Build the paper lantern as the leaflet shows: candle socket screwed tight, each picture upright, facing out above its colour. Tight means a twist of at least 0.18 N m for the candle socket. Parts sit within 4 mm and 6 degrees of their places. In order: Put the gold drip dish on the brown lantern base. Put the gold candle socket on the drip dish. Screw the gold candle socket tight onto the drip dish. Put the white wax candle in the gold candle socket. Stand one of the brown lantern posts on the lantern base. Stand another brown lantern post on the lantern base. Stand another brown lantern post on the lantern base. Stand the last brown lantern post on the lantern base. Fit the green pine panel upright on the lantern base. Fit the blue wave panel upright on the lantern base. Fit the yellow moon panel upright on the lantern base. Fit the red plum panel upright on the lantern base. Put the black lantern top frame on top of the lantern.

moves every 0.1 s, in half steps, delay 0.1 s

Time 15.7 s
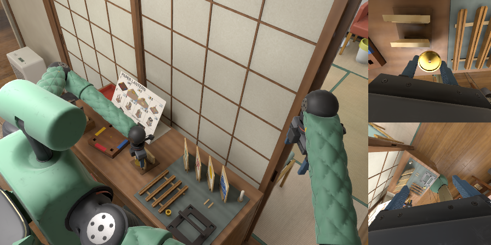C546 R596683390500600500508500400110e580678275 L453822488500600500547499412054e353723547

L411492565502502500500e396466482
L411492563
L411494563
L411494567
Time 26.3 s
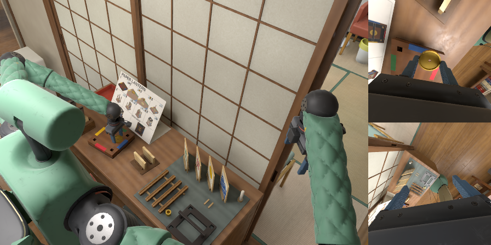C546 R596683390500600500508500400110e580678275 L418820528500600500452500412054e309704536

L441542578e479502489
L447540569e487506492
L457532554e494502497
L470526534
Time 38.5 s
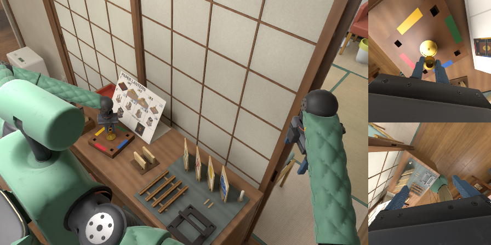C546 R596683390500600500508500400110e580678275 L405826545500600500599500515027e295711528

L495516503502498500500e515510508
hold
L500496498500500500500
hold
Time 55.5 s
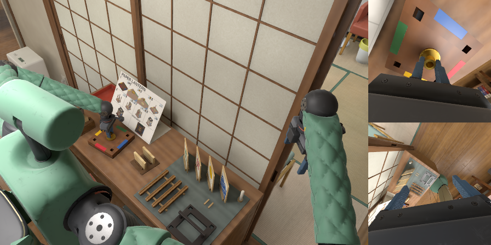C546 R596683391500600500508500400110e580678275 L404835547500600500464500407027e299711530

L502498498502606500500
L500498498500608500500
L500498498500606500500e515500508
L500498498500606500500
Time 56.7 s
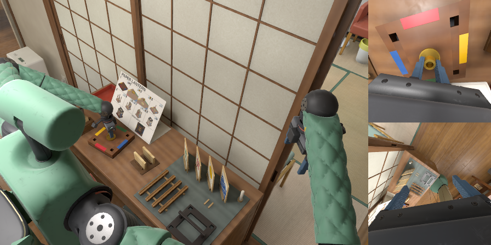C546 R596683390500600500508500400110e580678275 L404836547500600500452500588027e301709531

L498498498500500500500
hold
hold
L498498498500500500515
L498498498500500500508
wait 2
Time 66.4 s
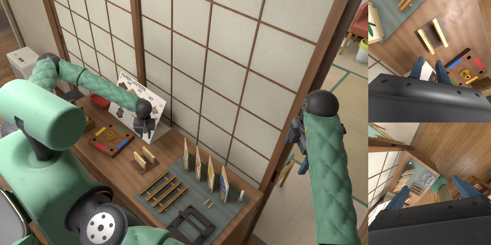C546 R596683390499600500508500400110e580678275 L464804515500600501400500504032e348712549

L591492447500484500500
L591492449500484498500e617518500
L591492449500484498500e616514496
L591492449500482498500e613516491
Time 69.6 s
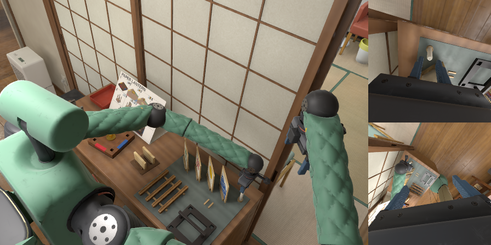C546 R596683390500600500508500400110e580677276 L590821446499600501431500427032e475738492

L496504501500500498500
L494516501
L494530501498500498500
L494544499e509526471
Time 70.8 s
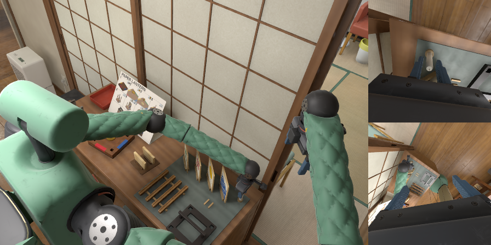C546 R596683390500600500508500400110e580677276 L590833446500600500431500427032e474744489

L498496500500500500500
hold
L496496499
hold
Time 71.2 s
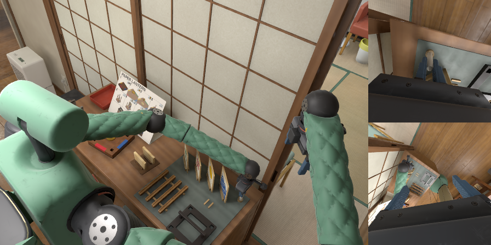C546 R596683390499600500508500400110e580677276 L590833446501600500431500427015e474744489

L496488499
L496474499
L491450505
L482422509e501466520
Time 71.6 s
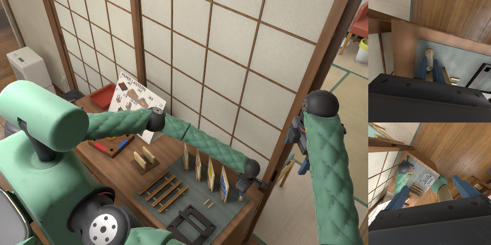C546 R596683390499600500508500400110e580677276 L589830446501600500431501427015e474743490

L472402514e495456534
L465396517500498500500e488456537
L458396520e484458538
L454398521500498502500e480458539
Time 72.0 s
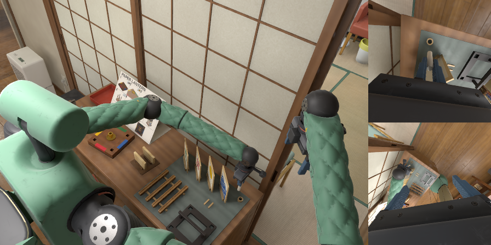C546 R596683390500600500508500400110e580677276 L584809450502600501432502427015e469733501

L445408526e471462544
L434416534500496502500e460466550
L421432542e449472555
L410448547498498502500e436482559
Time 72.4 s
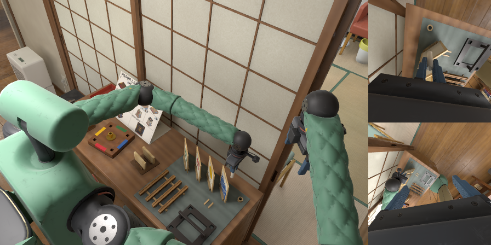C546 R596683390499600500508500400110e580677276 L571790456501600501433501425015e460723514

L405464550498498502500e431492556
L399476553500496502500e423498555
L397488553e419498552
L401496551500498502500e420500546
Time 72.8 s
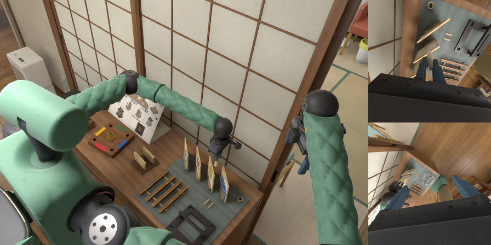C546 R596683390500600500508500400110e580677275 L551784468501600500435501424015e442719529

L399496553e412504545
L399496551500498500500e411502541
L399498553500496500500e407500538
L399498551e410498533
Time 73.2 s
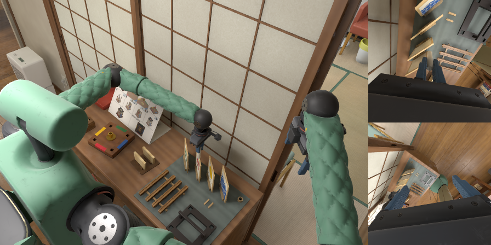C546 R596683390499600500508500400110e580677275 L530783479501600501436501423015e421718540

L399498553e404498530
L401498551500498502500e407498524
L401498551e404494521
L401498551500498502500e400496517
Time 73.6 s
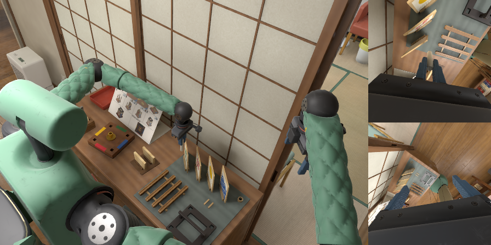C546 R596683390500600500508500400110e580677275 L508783491501600501437501422015e398717547

L401496553e397496512
L399498553500498500500e394494508
L399496553500496500500e392490504
L401496551e397488498
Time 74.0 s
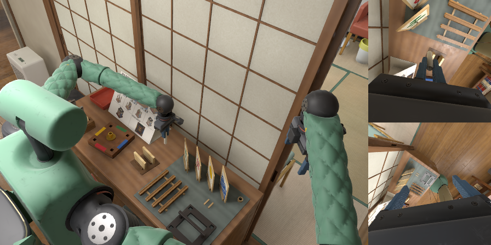C546 R596683390499600500508500400110e580678275 L487783502501600500438501421015e373715550

L401498551e396486494
L401498551500498500500e397486488
L401496553e398486482
L403496552500498500500e398486478
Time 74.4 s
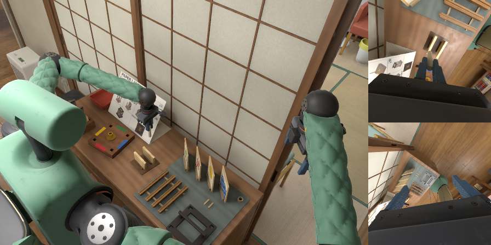C546 R596683390499600500508500400110e580678275 L465783514501600500440501420015e347711549

L401496553e401486473
L401498551500496502500e401486471
L401500551e406484467
L401504553500498500500e407484461
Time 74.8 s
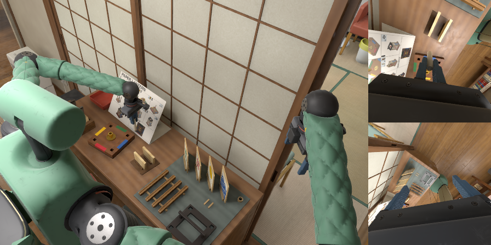C546 R596683390500600500508500400110e580678275 L444783525500600500441500419015e323707542

L401512553500498500500
L405522550500498500500
L410538547500498500500
L414554543500496500500
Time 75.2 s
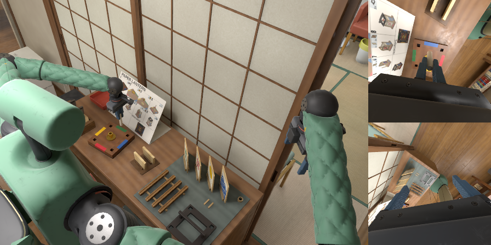C546 R596683390500600500508500400110e580678275 L423787537501600500442500418015e302704532

L427570537
L443582530502498500500
L452584523502498500500
L463572519
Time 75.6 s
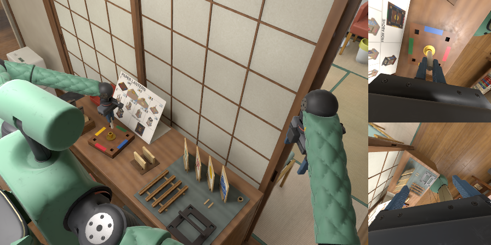C546 R596683390500600500508500400110e580678275 L408804545501600500444500417015e291704526

L474552512
L485536504
L494520499
hold
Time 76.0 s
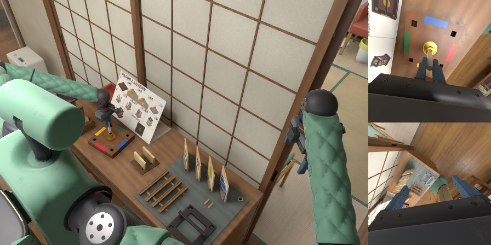C546 R596683391500600500508500400110e580678275 L404815547501600500444501417015e290706525

hold
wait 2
L502502498
L503508496498498500500
L501514496
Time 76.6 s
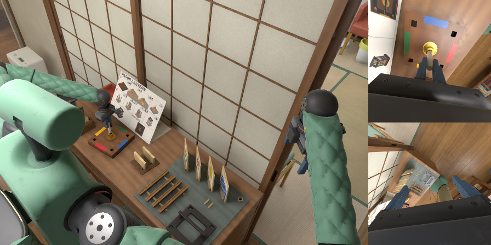C546 R596683390500600500508500400110e580678275 L404816547501600500444501417015e291706525

L498518498
L500520498
L500516498e520504513
L498508500
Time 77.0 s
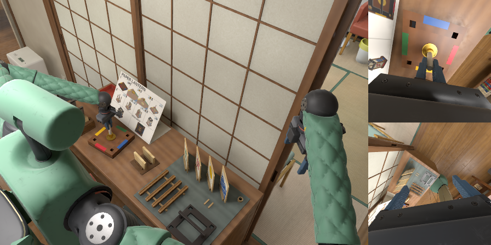C546 R596683391500600500508500400110e580678275 L404820547501600499445500416015e293708526

hold
hold
hold
L500500498500500500514
L500500498500500500510
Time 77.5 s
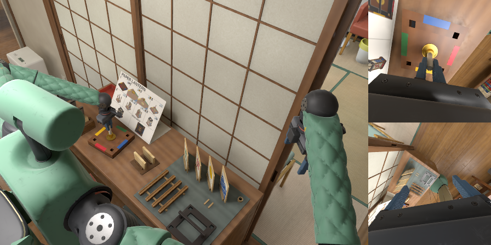C546 R596683390500600500508500400110e580678275 L404821547501600499445500416015e293707527

hold
hold
L498496498
hold
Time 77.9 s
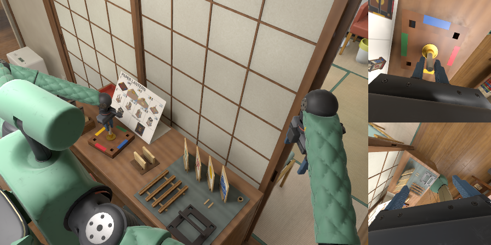C546 R596683391500600500508500400110e580678275 L404821547501600499445500416025e294707527

L498494498
L498482498
L501466496
L506442489500496498500
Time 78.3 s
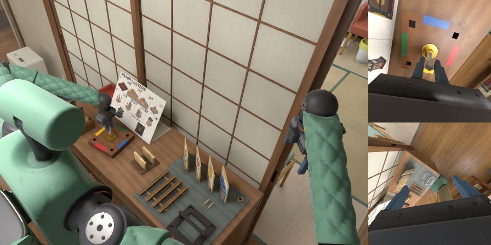C546 R596683391500600500508500400110e580678275 L404820547501600499445500416025e293707527

L512428478501492496500
L523442459501484494500
L533464442501478492500
L544486424502472490500
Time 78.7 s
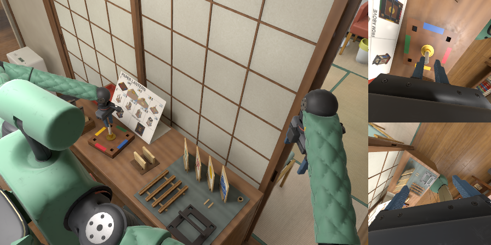C546 R596683390500600500508500400110e580678275 L407807542504600500451502413025e289704524

L553502409502468488500
L557512406500468486500
L555516405500466486500e548530528
L553516405500466488500e556530533
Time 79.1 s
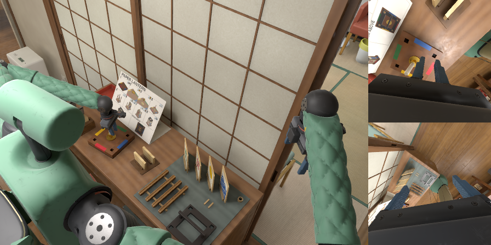C546 R596683390500600500508500400110e580678275 L418807524512599503472506404025e294707527

L553518405502468486500
L555520405502468486500
L553520407500468488500
L553520407500466488500
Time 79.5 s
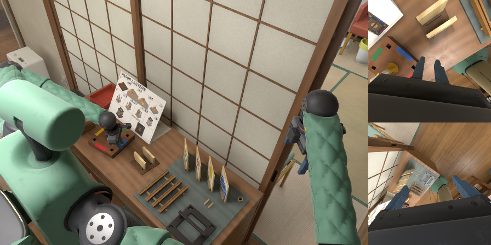C546 R596683390500600500508500400110e580678275 L431812503520598508498509400025e306716533

L555520403500466486500
L553518405502466486500e599584517
L553520407502466486500e603588512
L553520409502468486500e605596500
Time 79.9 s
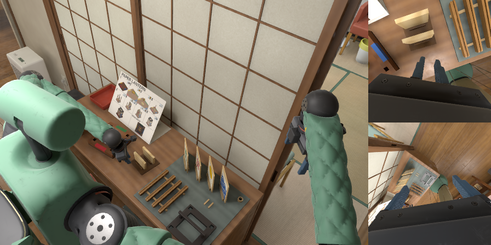C546 R596683390500600500508500400110e580678275 L443816483526595515524509403025e324733538

L553522405500468486500e607608486
L551522409500466488500e605610474
L548526412502466488500e603610463
L548532412502468486500e601612451
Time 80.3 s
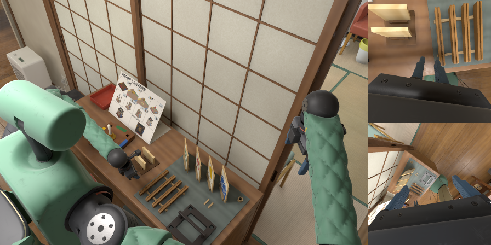C546 R596683390499600500508500400110e580678275 L455821463530593523548506413025e347755535

L543538420502468486500e588604443
L535544433502472488500
L525544453501478492500
L512536474501486494500
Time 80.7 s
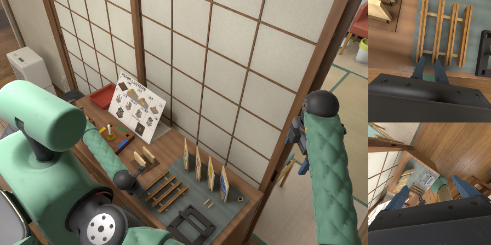C546 R596683390499600500508500400110e580678276 L465830446532589532568502427025e365778523

L504524488501494496500
L499512496
hold
L498498500
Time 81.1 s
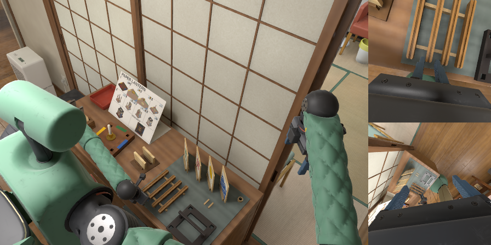C546 R596683390500600500508500400110e580677276 L467836442532588534573500431025e367784518

hold
hold
hold
L496498501
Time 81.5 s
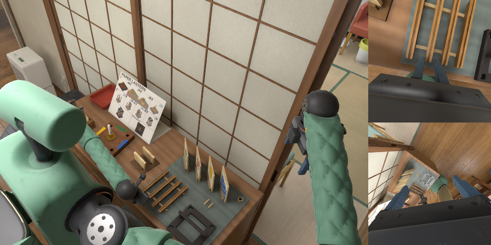C546 R596683390499600500508500400110e580677276 L467836442532588534572500431025e367784518

hold
hold
hold
L501508504e507496505
L505518509e506496503
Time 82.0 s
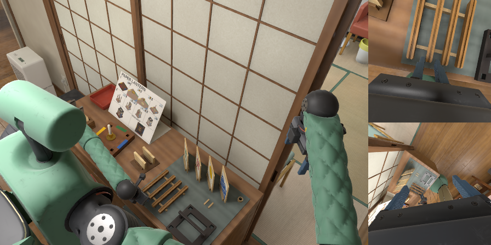C546 R596683390500600500508500400110e580677276 L467836442532588534572500431025e367784518

L508530513e502498500
L510538516e502500500
L508532511
L505518507
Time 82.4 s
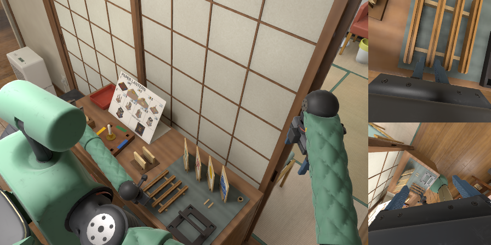C546 R596683390499600500508500400110e580677276 L469843445532588534572500431025e367784518

L501506504
hold
hold
L498498500500500500475
hold
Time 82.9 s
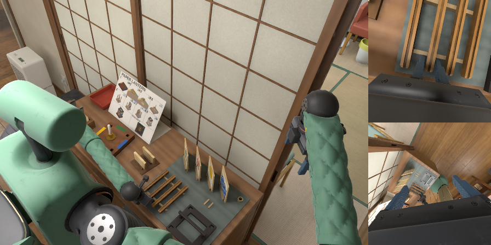C546 R596683390499600500508500400110e580678276 L470846446532588534572500431025e367784518

hold
hold
L496494499
L496482499
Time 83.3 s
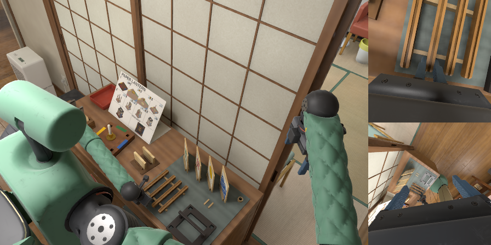C546 R596683390499600500508500400110e580678276 L470846446532588534572500431017e367784518

L495466503500500502500
L487442518498506510500e508464530
L474422534497514520500e505440547
L466410547496518526500e500426555
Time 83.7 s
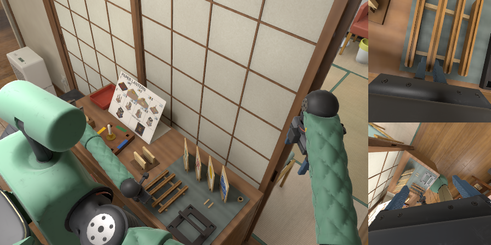C546 R596683390499600500508500400110e580677276 L469839447530589533571502430017e367781521

L464406551497518530500e500426553
L463404553497518532500e502422551
L463404553497520532500e501420547
L464404549497520530500e499422542
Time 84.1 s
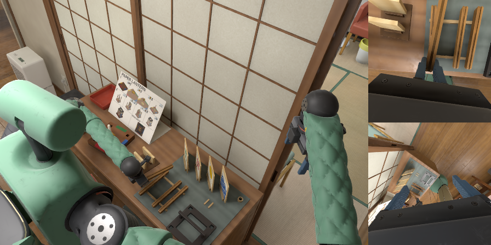C546 R596683390500600500508500400110e580677276 L462819458515595527559514421017e365765532

L464402551497518530500e498420540
L463406555497518530500
L461408559497520532500
L458414564497520532500
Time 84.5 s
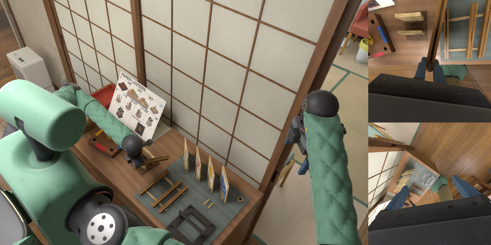C546 R596683390499600500508500400110e580677275 L455799469497597524543523413017e363748541

L455422570497520532500
L450432577497520534500
L447444583497520534500
L445456591497520534500e454436511
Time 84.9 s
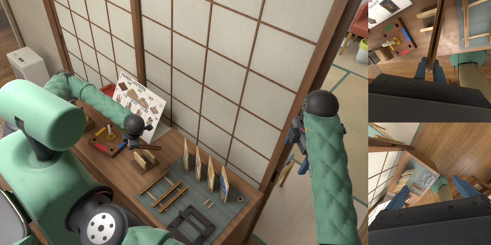C546 R596683390499600500508500400110e580677275 L445782484478595524522528407017e356732545

L445468593497520532500e456424511
L442480598497520532500e456414509
L440490600497520530500e457420503
L442498600497520530500e465430501
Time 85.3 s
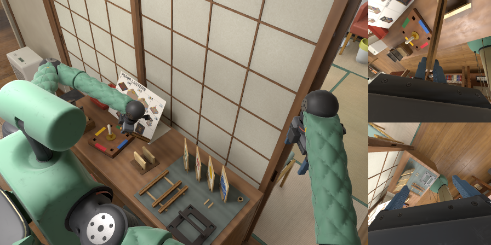C546 R596683390500600500508500400110e580678275 L434775505459588526500528404017e344716547

L440502602497520530500e470434499
L442506598498518528500e478442499
L444512599497520530500e488448500
L444516601497520530500e496460499
